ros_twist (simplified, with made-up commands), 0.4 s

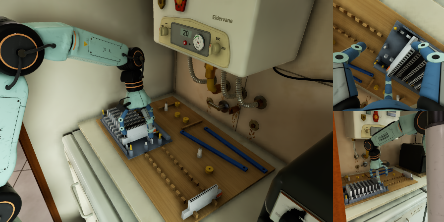R 434 62 91, -1 -25 -97, 4 97 -25, 111, tips 0 -63 146, 56 32 146, -55 32 147. Base. Camera 119 -526 580, 50 69 -53, 82 -58 1

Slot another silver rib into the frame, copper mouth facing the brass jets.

twist: {linear: {x: -0.004, y: 0.000, z: -0.027}, angular: {x: 0.00, y: 0.00, z: 0.00}}
gripper: {position: 0.096}
thumb: {thumb_x: 0.000, thumb_y: 0.000, thumb_z: 0.000}
index: {index_x: 0.000, index_y: 0.000, index_z: 0.000}
middle: {middle_x: 0.003, middle_y: 0.000, middle_z: -0.002}
cmd_vel: {linear: {x: 0.000, y: 0.000}, angular: {z: 0.000}}
